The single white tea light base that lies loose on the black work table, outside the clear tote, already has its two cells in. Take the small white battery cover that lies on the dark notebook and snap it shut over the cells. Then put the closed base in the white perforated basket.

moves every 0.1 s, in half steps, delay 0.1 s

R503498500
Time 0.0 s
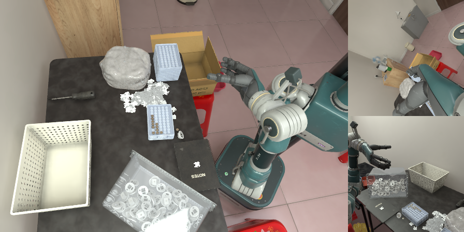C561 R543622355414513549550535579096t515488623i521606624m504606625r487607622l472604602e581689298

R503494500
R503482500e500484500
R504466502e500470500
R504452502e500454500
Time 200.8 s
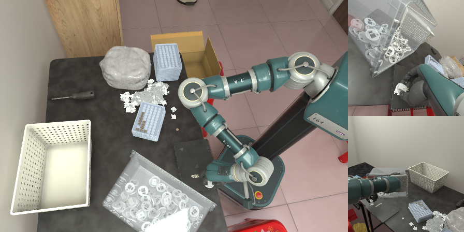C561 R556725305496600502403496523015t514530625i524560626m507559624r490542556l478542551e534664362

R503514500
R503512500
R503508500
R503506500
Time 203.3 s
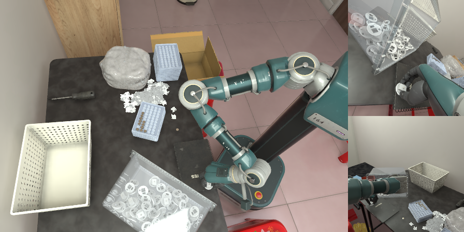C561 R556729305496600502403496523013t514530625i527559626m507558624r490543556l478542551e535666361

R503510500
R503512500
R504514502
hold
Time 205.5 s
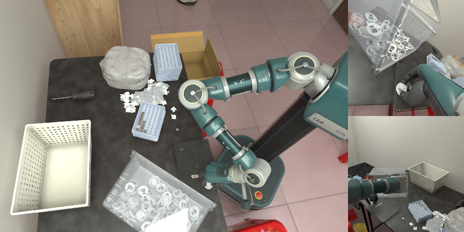C561 R556729305496600502403496523014t514531625i524560626m506559624r490543556l478542551e534666361

R503482500
R503478500
R503474500
R503476500e493478497
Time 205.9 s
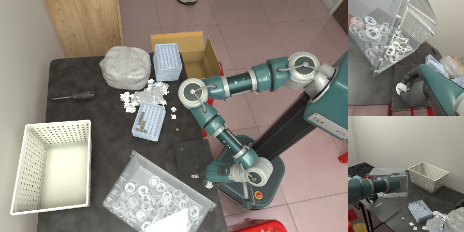C561 R556725305496600502403496523014t514531625i524560626m506559624r490543556l478542551e534665362

R503482500
R502490499
Rt502517495m500496498
hold
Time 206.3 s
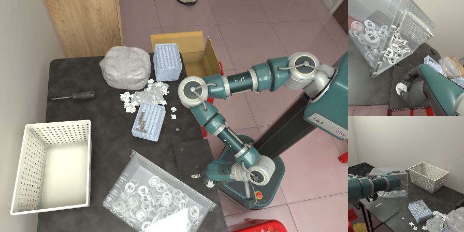C561 R556722305496600502403496523014t514531625i524560626m506559624r490543556l478542551e533662361

hold
R503502500500494500500t503519494i498489496m500494498
R503504498497486500500t503520494
R502506496494476499500
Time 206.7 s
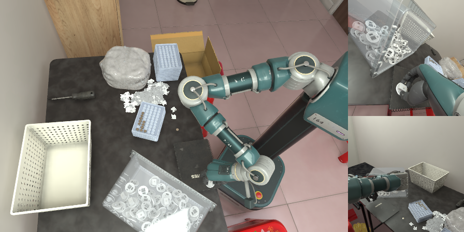C561 R556722305496600502402496520014t514530625i524560626m506559624r490543556l478542551e533662361

R501508494494470499500
R500508493494466499500
R500510493494464499500
R500510493494464499500e494484536
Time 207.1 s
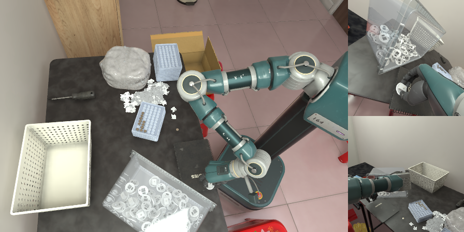C561 R556724303497600497400497499014t514530625i524560626m507559624r490543556l478542551e532660366

R500510493494468499500e495484534
R500506493496474501500
R500506497496480501500
R502512499497488500500
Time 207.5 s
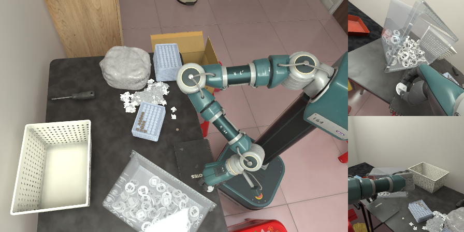C561 R556726301498600494402497478014t514530625i524560626m507559624r490543556l478542551e531658372

R503516500
R503512500
hold
hold
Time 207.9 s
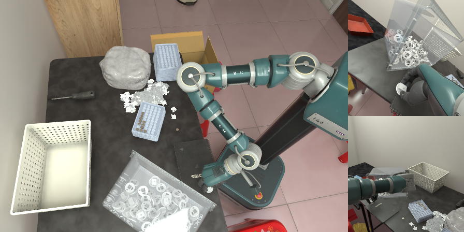C561 R556729301499600493403498474014t514530625i524560626m507559624r490543556l478542551e531658374

hold
R502500499
hold
R503502498
R503504498
R503506500
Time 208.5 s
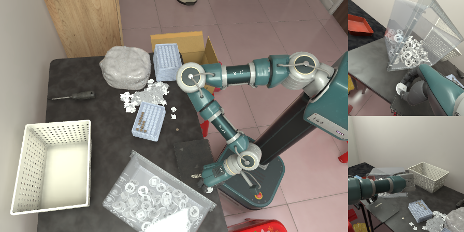C561 R556729301499600493403498475014t514530625i524560626m507559624r490543556l478542551e532658373

R503506500
R503508500
R503512500
R502514503
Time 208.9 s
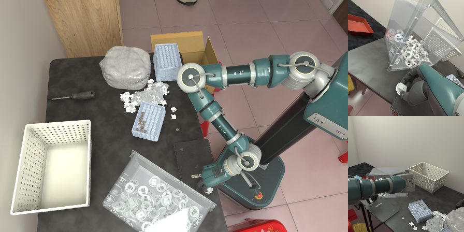C561 R556729301499600493403497475014t514530625i524560626m507559624r490543556l478542551e532659373

R502516503
hold
R504518502
hold
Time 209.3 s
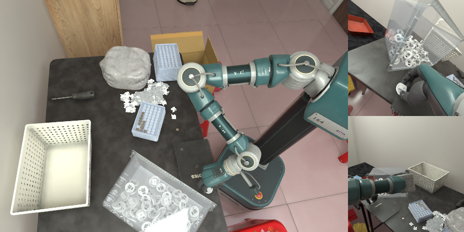C561 R556730301499600492403497475014t514530625i524560626m507559624r490543556l478542551e532659373

hold
R502512503
R502506503
R502502503
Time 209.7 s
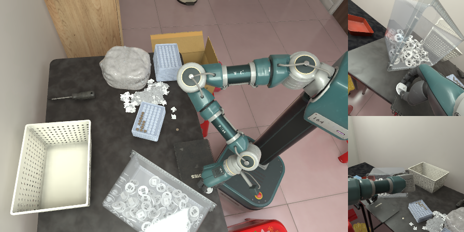C561 R556729301499600493403498475014t514531625i524560626m507559624r490543556l478542551e532659373

R504498502
R504494502
R503490500
R503484500
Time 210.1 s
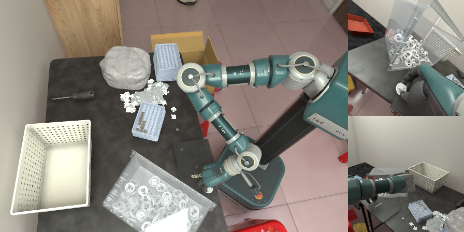C561 R556729301500600493403498475014t514531625i524560626m507559624r490543556l478542551e532659373

R503478500
R503472500e497482502
R501468502
R503468500
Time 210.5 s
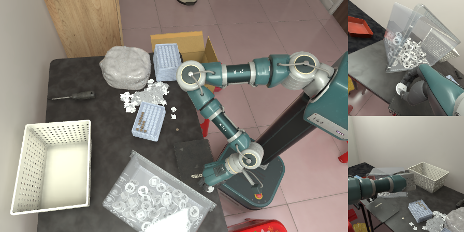C561 R556724301499600493403498475014t514531625i524560626m507559624r490543556l478542551e531657374

R503474500
R503484500
hold
hold
